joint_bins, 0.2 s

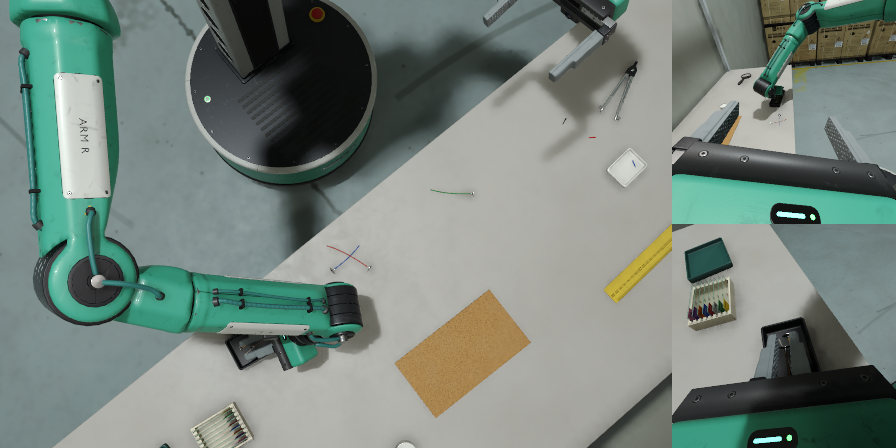R joints 83 38 -122 82 65 -103 -24, 574 -448 26, -21 -79 -58, -97 26 0, 14. L joints 26 26 -4 119 -78 82 -52, 497 129 325, 4 -98 -20, -96 1 -27, 110. Torso joints 677. Camera 591 -264 1005, -9 7 -99, 63 78 0

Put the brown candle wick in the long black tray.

128 128 128 128 128 128 128 56 128 128 128 128 128 128 128 255 128
